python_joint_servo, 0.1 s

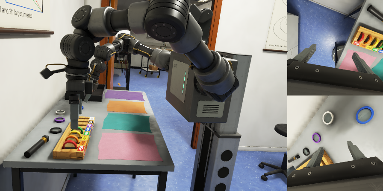R joints 112 44 -119 110 -55 -7 6, 585 -279 95, 39 14 -91, -46 -82 -33, 73. L joints 129 32 -128 90 -75 33 141, 560 327 213, 0 0 -100, 0 -100 0, 110. Torso joints 688. Base. Camera 499 1008 464, -19 -95 -25, -98 18 9
right.servo_j([1.960, 0.771, -2.073, 1.928, -0.956, -0.121, 0.112])
right.gripper.move(0.073)
left.servo_j([2.256, 0.555, -2.240, 1.570, -1.309, 0.569, 2.465])
left.gripper.move(0.110)
torso.move(0.688)
base.move(0.000, 0.000, 0.000)

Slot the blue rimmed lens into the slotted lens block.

right.servo_j([1.979, 0.825, -2.115, 1.967, -0.938, -0.213, -0.039])
left.servo_j([2.257, 0.554, -2.240, 1.569, -1.310, 0.569, 2.465])
